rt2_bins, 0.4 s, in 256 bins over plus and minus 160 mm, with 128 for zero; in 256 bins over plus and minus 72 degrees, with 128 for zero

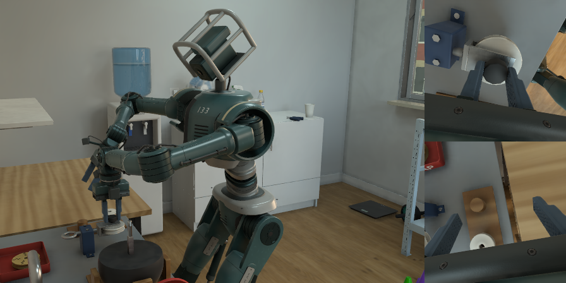R 449 -240 161, 54 1 -84, 2 -100 0, 104. L 415 -23 103, 1 1 -100, -100 -6 -1, 32. Base. Camera 707 1333 679, -43 -88 -23, -90 44 1

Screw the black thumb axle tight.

0 128 128 128 128 128 128 14 128 128 128 129 129 43 209 128 128 128
